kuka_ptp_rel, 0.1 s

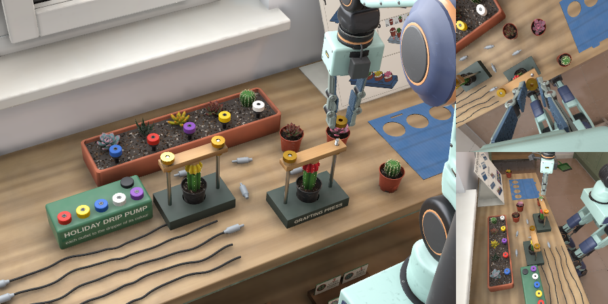R joints 10 4 4 118 0 58 -170, 404 -37 228, 1 1 -100, -28 -96 -1, 27. Torso joints 290. Base. Camera -477 704 1183, 64 -36 -68, -47 -88 2

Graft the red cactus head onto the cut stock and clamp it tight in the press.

PTP_REL {A1 0.06, A2 0.25, A3 -0.06, A4 0.10, A5 -0.01, A6 -0.34, A7 -0.11}
GRIP(18.8)
